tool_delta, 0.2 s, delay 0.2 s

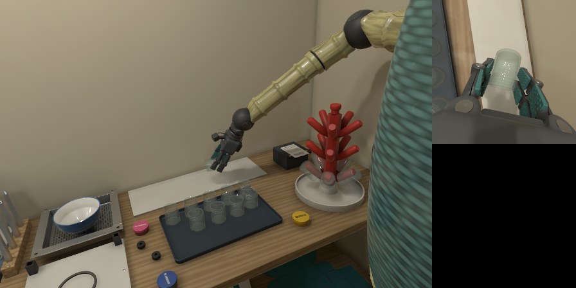R -47 567 1040, -51 85 16, 2 -17 98, 50. Camera 673, -4 42 91, 100 9 0

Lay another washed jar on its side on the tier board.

R466517530507516522491
